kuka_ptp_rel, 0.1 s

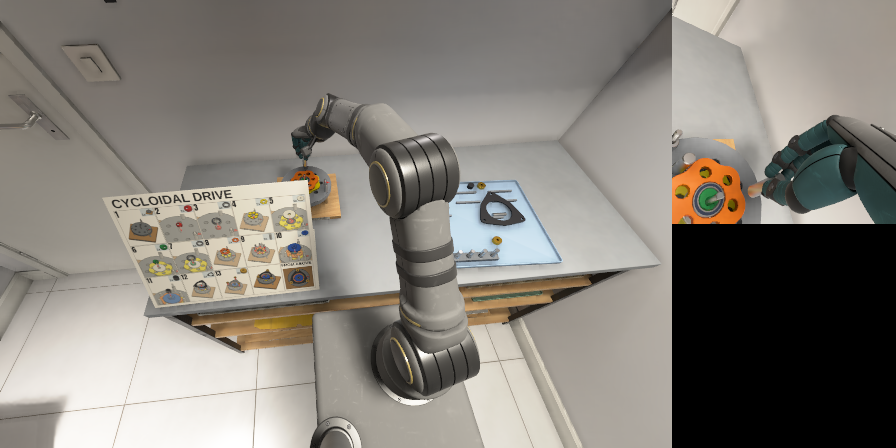R joints -12 33 1 83 30 31 -47, 596 182 166, 4 1 -100, 78 62 4, 3, tips 13 32 104, 20 45 105, 5 49 106. Torso joints 531. Base. Head -6 57. Camera 10 152 690, 55 -6 -83, -10 -99 0

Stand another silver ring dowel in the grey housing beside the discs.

PTP_REL {A1 -0.43, A2 1.02, A3 -0.20, A4 -0.36, A5 -0.14, A6 -0.69, A7 0.67}
GRIP(0.0)
